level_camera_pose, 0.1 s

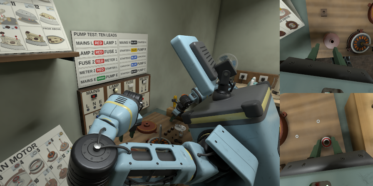R 268 608 1100, -33 89 31, 67 -1 74, 33. L -59 432 611, -14 97 21, 84 0 54, 45. Base. Camera 651, 0 33 94, 100 -1 0
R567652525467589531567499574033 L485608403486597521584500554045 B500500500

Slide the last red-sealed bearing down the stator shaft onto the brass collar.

R567641525466590528562499579023
